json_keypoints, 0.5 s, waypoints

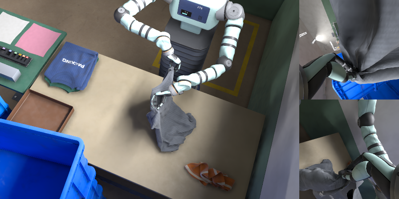R 422 22 1193, 34 1 -94, -1 100 0, 0, tips 13 30 105, 18 42 105, 5 43 106. L 690 23 1192, 87 1 -50, -2 100 0, 0, tips 13 -31 105, 19 -43 106, 2 -45 105. Base. Camera 1416 214 2671, -45 -14 -88, -39 92 5
{"right": {"points": [380.8, 21.1, 1306.1, 422.3, 11.9, 1193.4, 422.1, 31.9, 1193.5], "thumb": [13.3, 29.9, 105.4], "index": [17.7, 41.6, 105.3], "middle": [5.0, 42.7, 105.8]}, "left": {"points": [586.2, 21.4, 1251.8, 690.1, 33.2, 1192.2, 690.4, 13.0, 1192.2], "thumb": [12.5, -30.9, 105.0], "index": [18.6, -42.9, 105.8], "middle": [2.4, -44.8, 104.8]}, "base": [0.0, 0.0, 0.000]}

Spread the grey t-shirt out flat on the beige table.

{"right": {"points": [380.4, 60.2, 1305.2, 421.9, 51.3, 1192.5, 421.7, 71.3, 1192.7], "thumb": [16.9, 63.0, 88.7], "index": [15.1, 19.9, 93.5], "middle": [4.1, 31.4, 99.1]}, "left": {"points": [587.3, 59.4, 1252.2, 691.3, 70.1, 1192.4, 691.4, 50.1, 1192.4], "thumb": [16.8, -62.6, 88.3], "index": [14.7, -20.9, 94.7], "middle": [4.4, -36.3, 100.2]}, "base": [0.2, -37.9, 0.003]}
